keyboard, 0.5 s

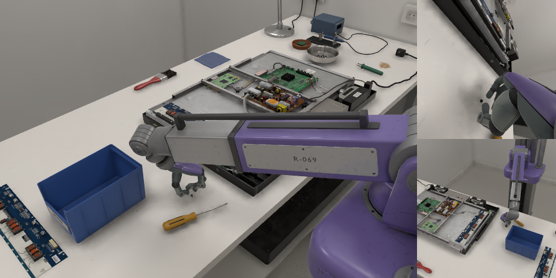R -63 782 785, 11 94 -33, 87 7 49, 0, tips 17 34 104, 19 61 104, 6 36 86, -9 31 79, -18 32 70. Camera 1596, -1 59 80, 100 2 0

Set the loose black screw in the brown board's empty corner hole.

> f3 k2 l1
